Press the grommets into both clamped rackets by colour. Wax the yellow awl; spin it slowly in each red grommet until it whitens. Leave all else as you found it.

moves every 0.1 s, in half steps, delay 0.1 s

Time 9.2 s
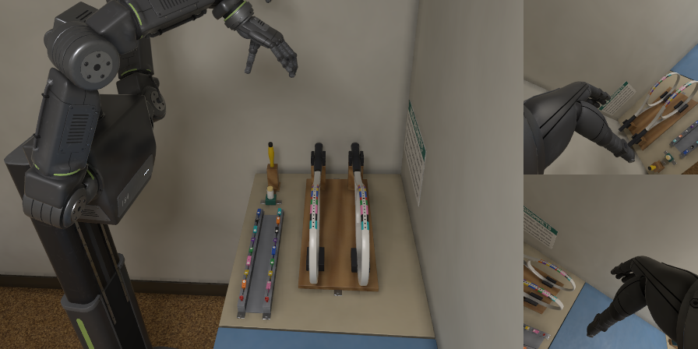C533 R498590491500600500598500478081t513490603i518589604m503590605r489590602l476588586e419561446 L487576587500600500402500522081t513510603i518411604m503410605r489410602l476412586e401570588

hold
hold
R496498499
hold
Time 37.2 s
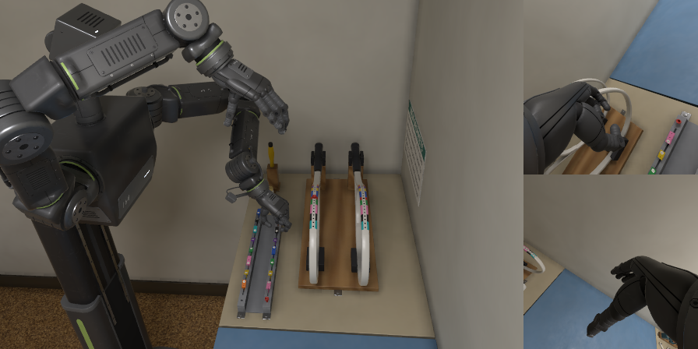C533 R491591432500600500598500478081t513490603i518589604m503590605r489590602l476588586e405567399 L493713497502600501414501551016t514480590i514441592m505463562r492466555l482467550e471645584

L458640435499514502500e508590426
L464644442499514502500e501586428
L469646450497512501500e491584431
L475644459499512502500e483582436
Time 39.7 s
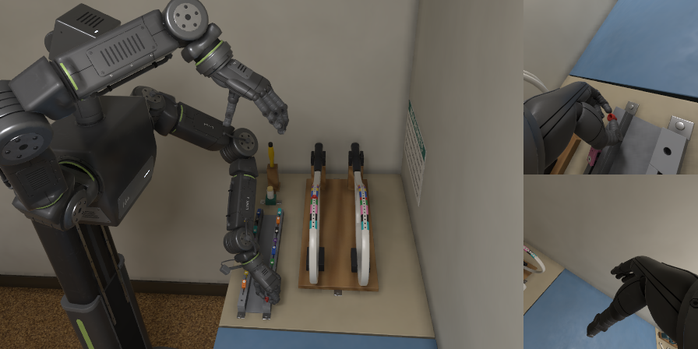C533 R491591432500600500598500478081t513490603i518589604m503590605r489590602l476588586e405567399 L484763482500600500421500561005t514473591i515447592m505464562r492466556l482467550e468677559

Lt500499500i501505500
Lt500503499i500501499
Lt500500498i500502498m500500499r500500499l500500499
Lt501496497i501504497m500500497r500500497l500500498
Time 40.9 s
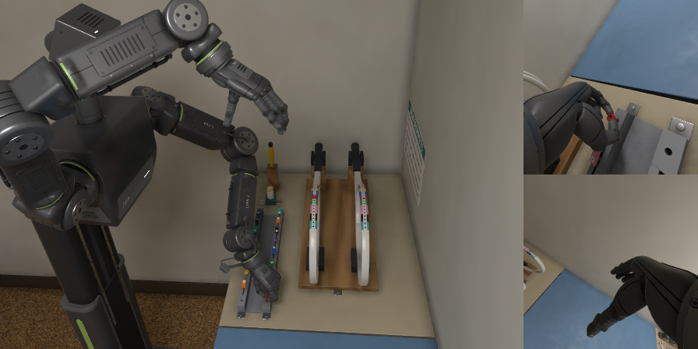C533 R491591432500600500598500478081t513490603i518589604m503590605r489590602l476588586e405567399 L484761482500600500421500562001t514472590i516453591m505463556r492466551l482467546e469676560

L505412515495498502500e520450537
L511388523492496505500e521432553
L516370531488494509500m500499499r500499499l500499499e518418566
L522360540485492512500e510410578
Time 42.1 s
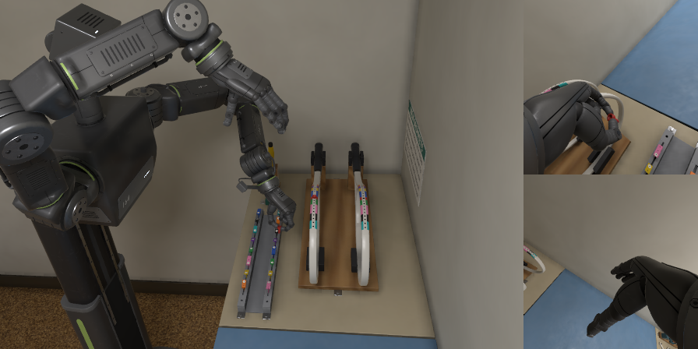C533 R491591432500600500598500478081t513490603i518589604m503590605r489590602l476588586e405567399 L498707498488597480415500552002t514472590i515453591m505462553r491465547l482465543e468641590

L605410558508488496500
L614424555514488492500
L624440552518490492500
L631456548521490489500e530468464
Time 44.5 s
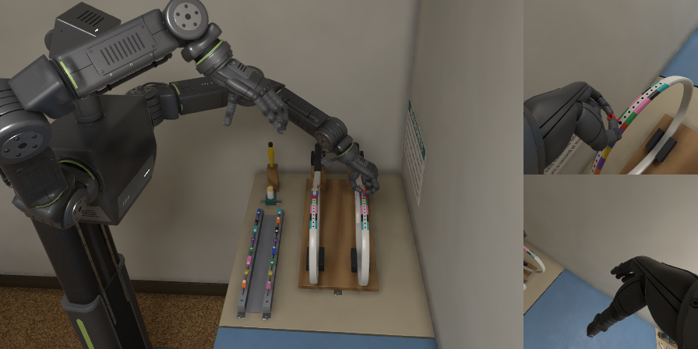C533 R491591432500600500598500478081t513490603i518589604m503590605r489590602l476588586e404566399 L558698518503600496408504539002t514472590i516453591m505462553r491464547l482465543e479634574

L498512499
L497512501
L496512501
L496514501
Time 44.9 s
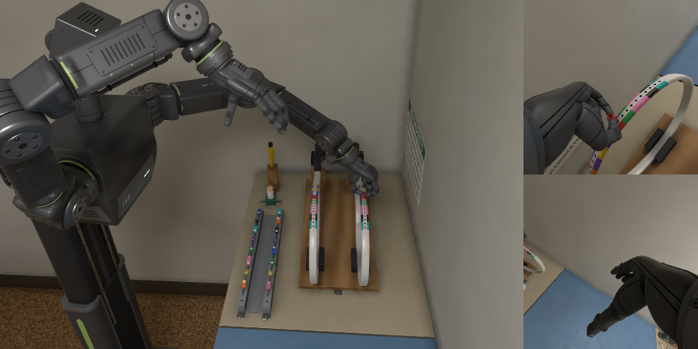C533 R491591432500600500598500478081t513490603i518589604m503590605r489590602l476588586e404566399 L559700518503600496408505539002t514472590i516453591m505462553r491464547l482465543e479635573

L496514499
hold
hold
hold
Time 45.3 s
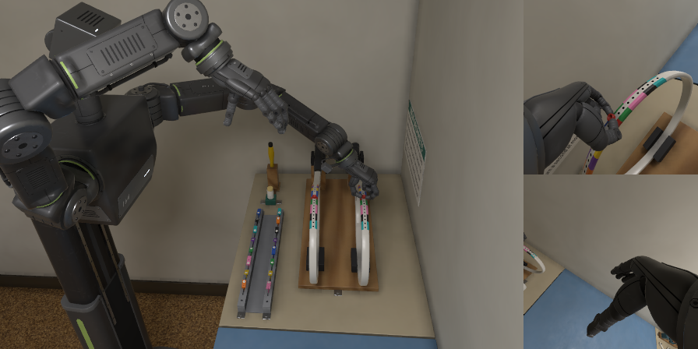C533 R491591432500600500598500478081t513490603i518589604m503590605r489590602l476588586e404566399 L558703518503600496408504539002t514472590i516453591m505462553r491464547l482465543e479636573

hold
Lt500497499i500503499
Lt500499500i500501500
Lt500501500i500499500
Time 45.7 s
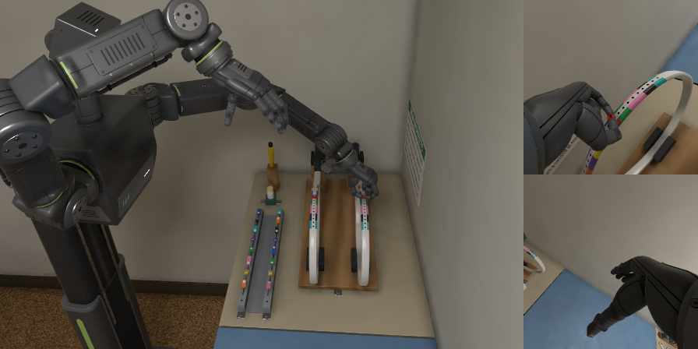C533 R491591432500600500598500478081t513490603i518589604m503590605r489590602l476588586e404566399 L558703518503600496408505539002t514472590i515453591m505462553r491464547l482465543e479637573

Lt500502500i500498500
Lt500502499i500498499
Lt500503499i500498499
Lt500507500i499491499m500501503r500501502l500500501
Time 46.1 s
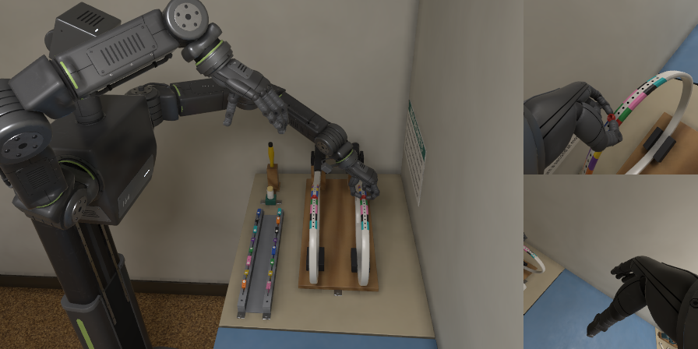C533 R491591432500600500598500478081t513490603i518589604m503590605r489590602l476588586e404566399 L558703518503600496408505539006t514475590i515451591m505462553r491464547l482465543e479637573

Li499491500m500500505r500501503l501502504
Lt500503501m500500505r500503504l500501503
Li499497501m500500505r500501505l500502504
L497496501m500500504l500501503
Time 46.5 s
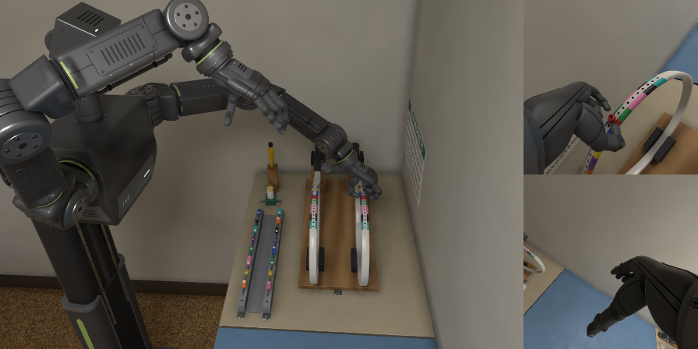C533 R491591432500600500598500478081t513490603i518589604m503590605r489590602l476588586e404566399 L558703518503600496408505539016t514481590i514442591m505463557r491466550l482466546e479637573

L497494501m500500503r500499503
L497488501m500500502r500500502l501500501
L496480499l501500501
L487466500500502500500
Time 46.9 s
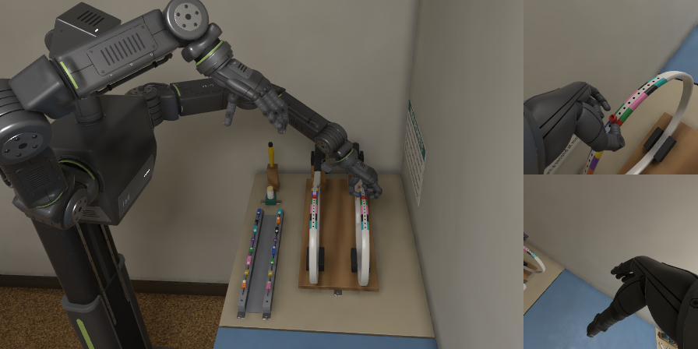C533 R491591432500600500598500478081t513490603i518589604m503590605r489590602l476588586e404566399 L558702518503600496408505539016t514480591i514441592m505463562r491466555l482467549e479636573

L468450499500504500500l500500501
L439440499501516503500
Re504502501 L406436495504538508500e468462559
L376444491506562513500e460468562
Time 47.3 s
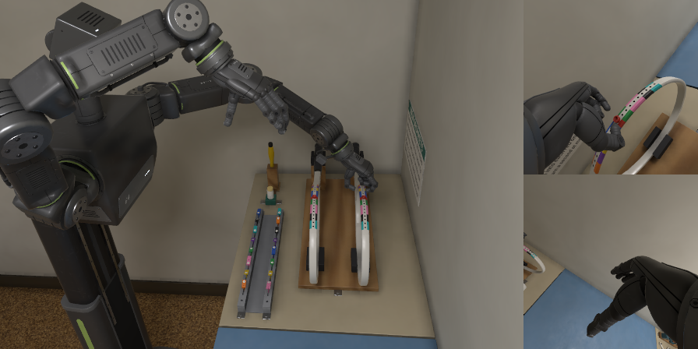C533 R491591432500600500598500478081t513490603i518589604m503590605r489590602l476588586e404566399 L555696518503600496409505541016t514480591i514441592m505463562r491466555l482467550e477633577

L356458486511582517500e463476555
L346476478515594516500e470486542
L344494473520604516500
L343512468522610515500
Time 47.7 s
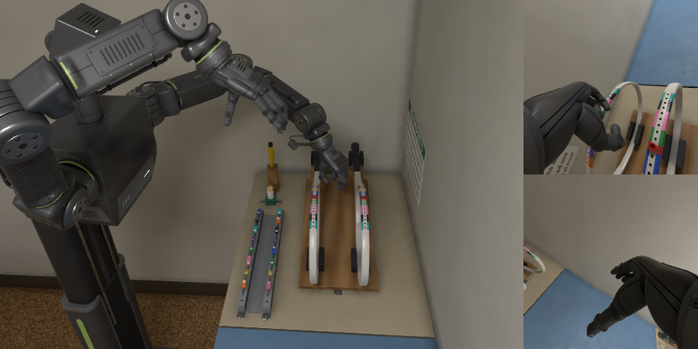C533 R490590432500600500598500478081t513490603i518589604m503590605r489590602l476588586e404567399 L532689516496600503435494575016t514480591i514441592m505463562r491466555l482467550e471629586

L345528464521614512500
L349544464519616507500
L354560463513618505500e516524478
L364574463508618503500e522530470
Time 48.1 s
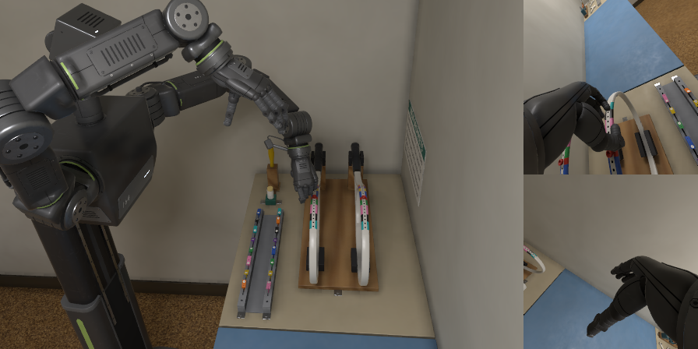C533 R491591432500600500598500478081t513490603i518589604m503590605r489590602l476588586e404567399 L512692512496599517481483597016t514480591i514441592m505463562r491466555l482467550e470630588

L373586464501618503500e523540466
L381598465494618504500e527550455
L389606466487616506500
L399614467485614512500
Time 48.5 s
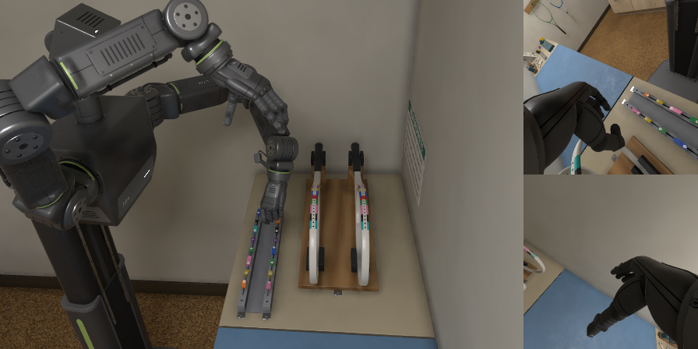C533 R491591432500600500598500478081t513490603i518589604m503590605r489590602l476588586e404567399 L490707506508598517549481585016t514480591i514441592m505463562r491466555l482467550e473635583

L409622469483612517500
L417628470484610522500
L426634469487606525500e518596392
L436638470489600524500e511594378
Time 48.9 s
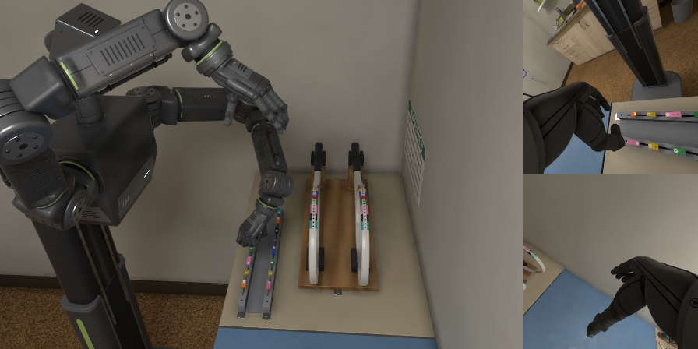C533 R491591432500600500598500478081t513490603i518589604m503590605r489590602l476588586e404567399 L478724502507600506587491549016t514480591i514441592m505463562r491466555l482467550e477648572

L444640473492592521500e505586365
L455630477497576514500e498570371
L469612485497554508500e489558396
L482584491499532504500
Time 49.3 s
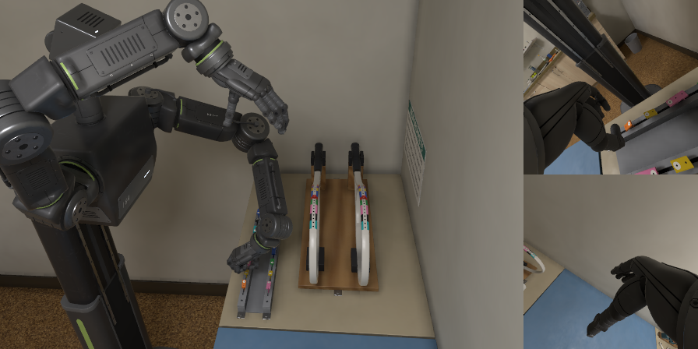C533 R491591432500600500598500478081t513490603i518589604m503590605r489590602l476588586e404567399 L468746497496600501600504500016t514480591i514441592m505463562r491466555l482467550e478662553

L492558499
L496538501
L497528501
L499522502t500499500i500501500
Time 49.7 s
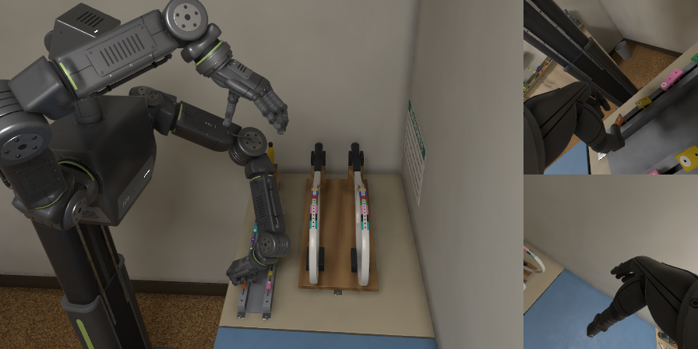C533 R490591431500600500598500478081t513490603i518589604m503590605r489590602l476588586e404567399 L466757496493600501599507486016t514480591i514441592m505463562r491466555l482467550e476668544

L497520501t500497499i501504499m500500499l500500499
L499516502t500498500i500502500m500500501l501500500
L497512501t500499500i500501500m500500501
L499508502t500497499i500503499m500500499r500500499l500500499
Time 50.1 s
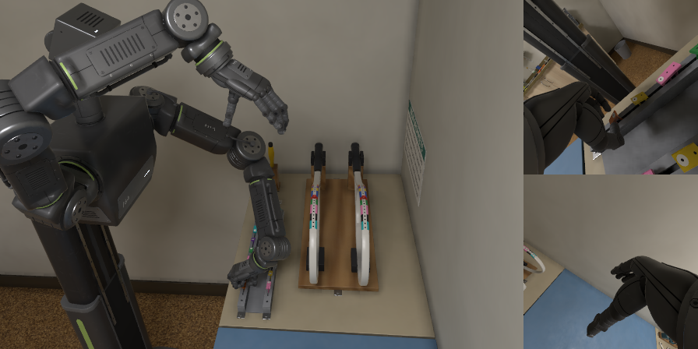C533 R491591431500600500598500478081t513490603i518589604m503590605r489590602l476588586e404567399 L466761496494600501599506486012t514478590i514444591m505463562r491466555l482467550e475671542

Lt500501500i500501500m500501500r500500501l500500501
Lt500498499i500503499m500500499r500499500l500500499
Lt500500501i500499501m500500501r500500501l500500501
Li500499500
hold
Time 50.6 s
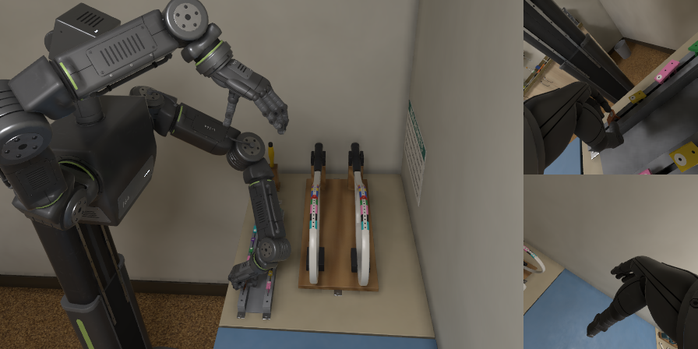C533 R491591432500600500598500478081t513490603i518589604m503590605r489590602l476588586e404567399 L466762496494600501599506486010t514477590i515445592m505464562r492466556l482467550e474671542

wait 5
Lt500495500i500505501
hold
Li500505500
Li501506500
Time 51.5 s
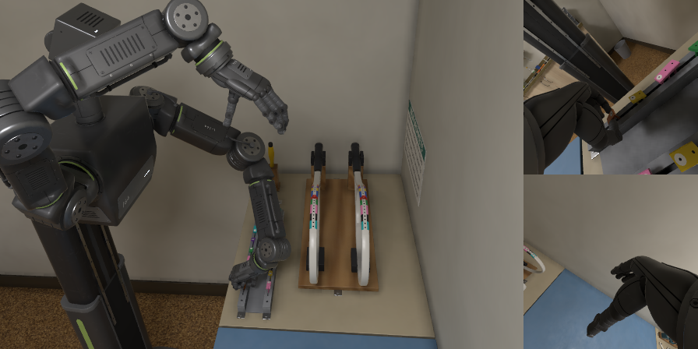C533 R491591432500600500598500478081t513490603i518589604m503590605r489590602l476588586e404567399 L466762496494600501599506486005t514473591i515447592m505463562r492466556l482467550e474671542

Li501506500
Lt500502499i500501499
Lt501499498i501502497m500500498r500500498l500500499
Lt501496497i501504497m500500497l501500498
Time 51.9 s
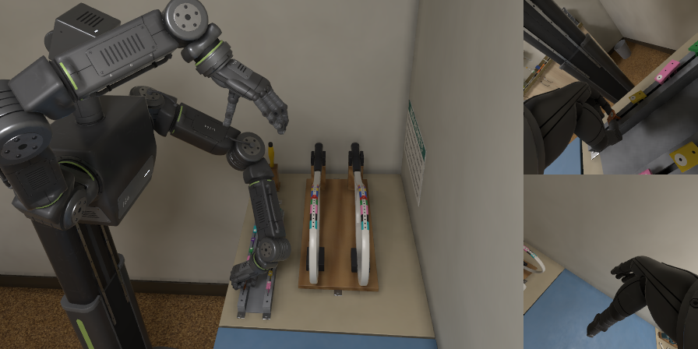C533 R490591432500600500598500478081t513490603i518589604m503590605r489590602l476588586e404567399 L466762496494600501599506486003t514474591i515451593m505463562r492466556l482467550e475671542

L499496502i501503498r500500497
L499492502t500495498i500505498m500500497l501500498
L499486502i500505499r500500498l501500498
L497480501m500500497r500500498
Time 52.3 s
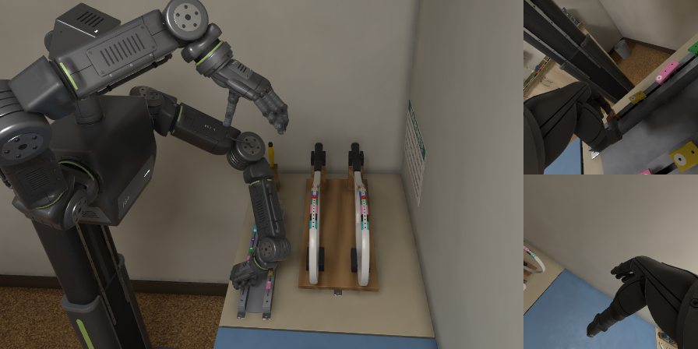C533 R491591432500600500598500478081t513490603i518589604m503590605r489590602l476588586e404567399 L466762496494600501599506486002t515473589i515452591m505463559r492466553l483467548e475671542

L499466502501496498500t501495498r500500498l500500498
L502448505501490498500m500500497r500500498l500500498
L509424512499472496500e523448560
L518398521499444491500i501505497m500500498r500500498l500500498e522426597
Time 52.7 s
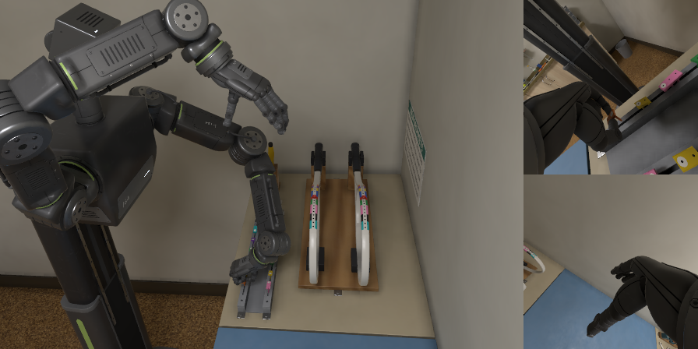C533 R491591431500600500598500478081t513490603i518589604m503590605r489590602l476588586e404567399 L467756496495600501599505489002t515472589i515452592m505463555r492467550l482467546e476668545

L529380532501418485500
L536372541505400481500m500499498r500499498l500499499
L540376547508390479500
L544382548509386480500e470408628
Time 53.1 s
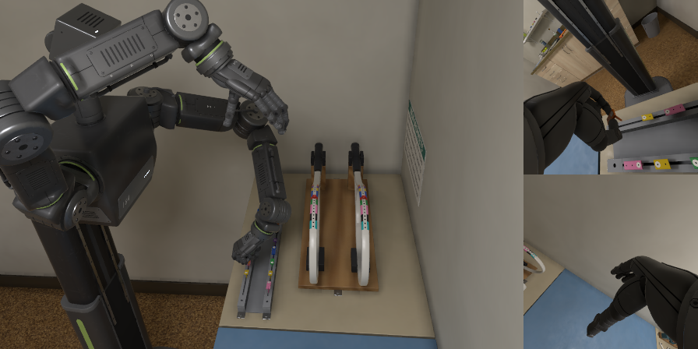C533 R491591432500600500598500478081t513490603i518589604m503590605r489590602l476588586e404567399 L472738501504600502595496530002t515472589i515452592m505463553r492466548l482467544e479656562

L547390547513384483500e463412612
L550396548514384486500r500499499l500499499e458418597
L554402550512384490500e454426585
L557408553511384493500
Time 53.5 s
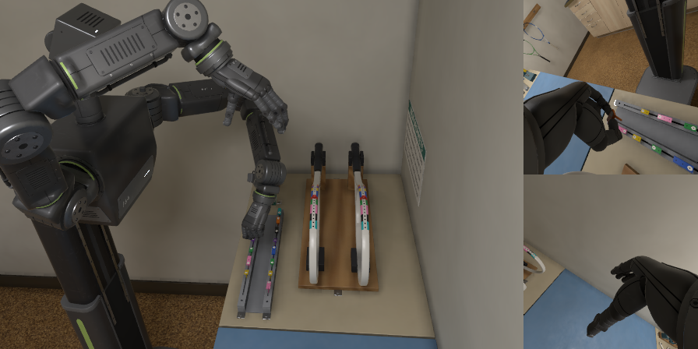C533 R490591432500600500598500478081t513490603i518589604m503590605r489590602l476588586e404567399 L479723508509599511565485575002t515472589i515452592m505462553r492466548l482466544e474641581

L560412556505382498500
L563416559500382500500t501495499r499499499
L566420563496382501500
L570426566490384498500
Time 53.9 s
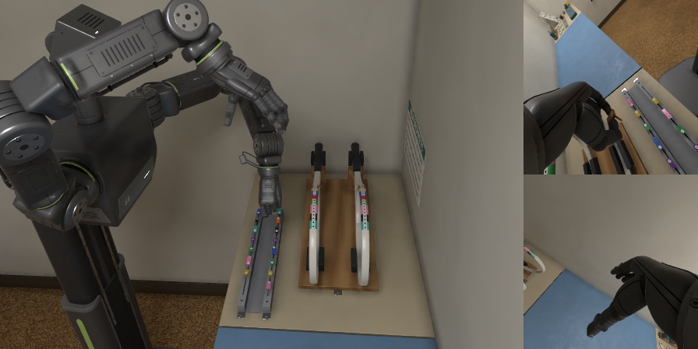C533 R491591432500600500598500478081t513490603i518589604m503590605r489590602l476588586e405567399 L490707518500598519500481598003t515473590i515453592m505462553r491464547l482465543e465633594

L574432572487384495500
L579438576482384491500e433490548
L586446580481384487500
L592458585483386481500
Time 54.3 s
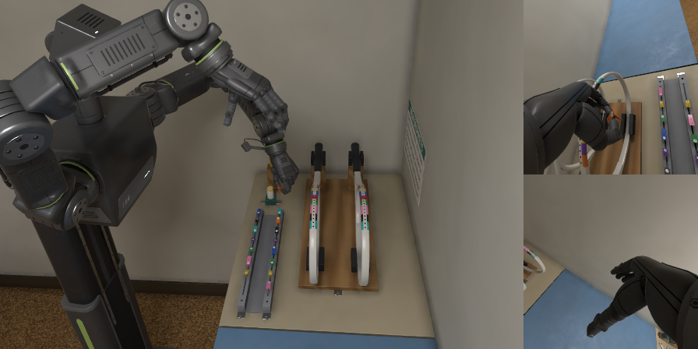C533 R491591432500600500598500478081t513490603i518589604m503590605r489590602l476588586e405567399 L501697529493599510442488580003t515473590i515453592m505462553r491464547l482465543e454631604

L599476585487388478500
L606502582489392477500
L600528569492408480500
L581548547497438486500
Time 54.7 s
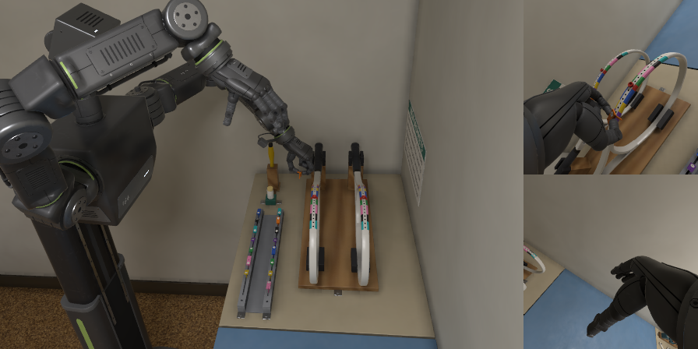C533 R490591432500600500598500478081t513490603i518589604m503590605r489590602l476588586e405567399 L517694542500600500406500534003t515473590i515452592m505462553r491464547l482465543e448631607

L552552526499466491500
L526540510
hold
hold
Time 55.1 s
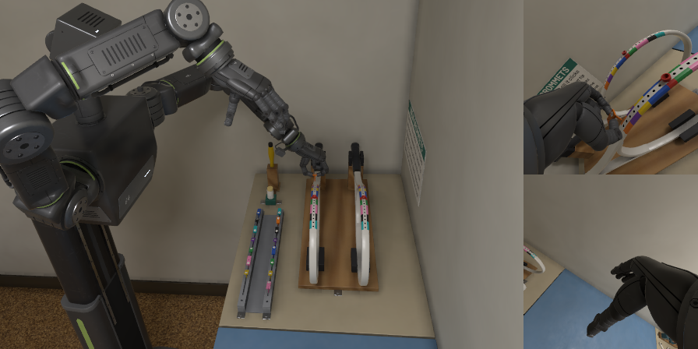C533 R491591432500600500598500478081t513490603i518589604m503590605r489590602l476588586e405567399 L526701547505600499401505514003t515473590i515453592m505462553r491464547l482465543e453633604

hold
hold
hold
hold
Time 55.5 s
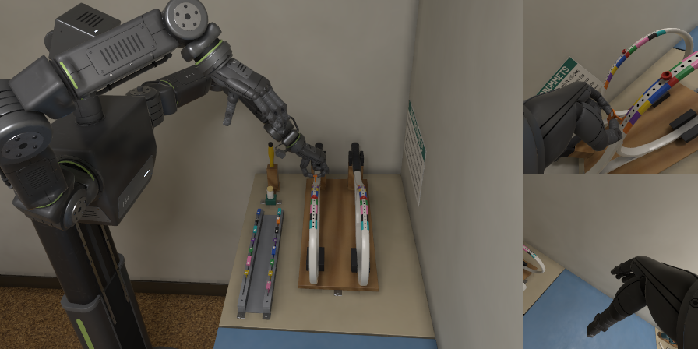C533 R490591432500600500598500478081t513490603i518589604m503590605r489590602l476588586e404567399 L527702547506600499401506513003t515473590i515453592m505462553r491464547l482465543e453634604

hold
L496500499
L495500496
hold
L497498497
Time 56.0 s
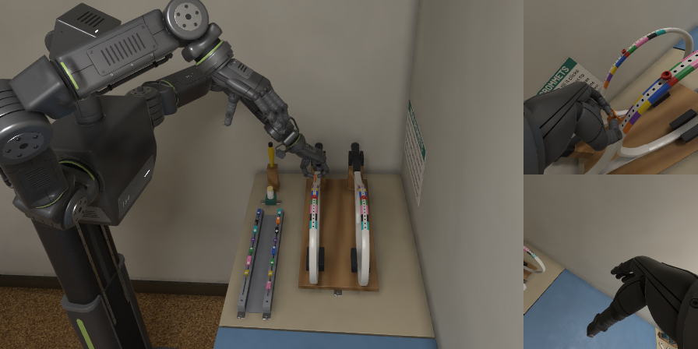C533 R491591432500600500598500478081t513490603i518589604m503590605r489590602l476588586e405567399 L527702547506600499401506513003t515473590i515452592m505462553r491464547l482465543e453634604

hold
hold
L498500499499498497500t500494498i501505497
L497504497496496492500
L497508497495494490500
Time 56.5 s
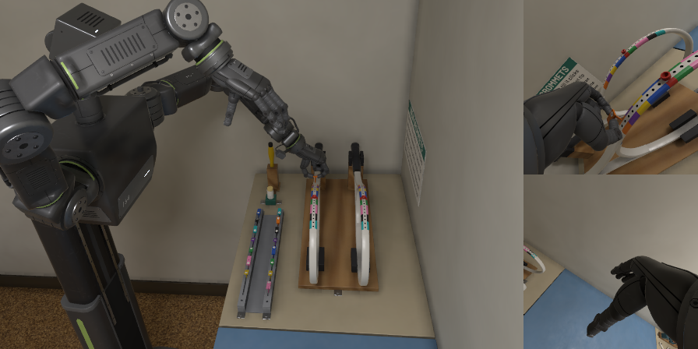C533 R491591432500600500598500478081t513490603i518589604m503590605r489590602l476588586e405567399 L527702546506600499401506513002t515472590i515453592m505462553r491464547l482465543e453634604

L497510497
L496512499
L496512499
L498512499
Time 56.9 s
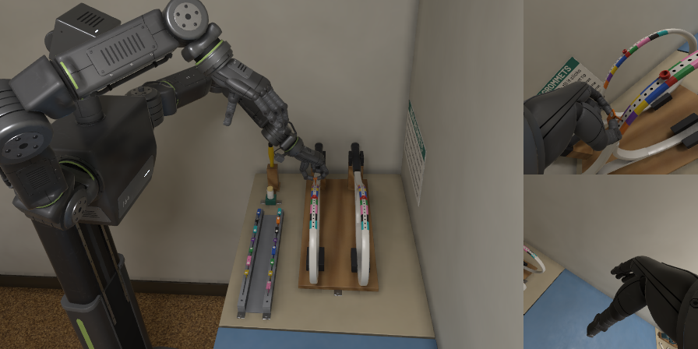C533 R491591432500600500598500478081t513490603i518589604m503590605r489590602l476588586e405567399 L527704546510599497401510511002t514472590i515452591m505462553r491464547l482465543e453635604

L498512499
L496512499
L496512499e508498495
L498512499
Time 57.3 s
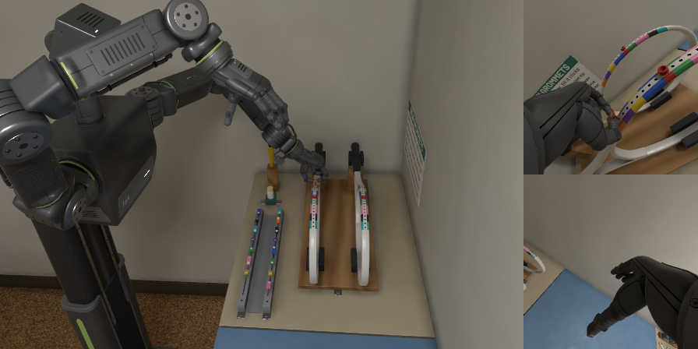C533 R491591432500600500598500478081t513490603i518589604m503590605r489590602l476588586e405567399 L527706546510599497401510510002t514472590i515452591m505462553r491464547l482465543e453636604

L498512499
L498510499
hold
L498502499
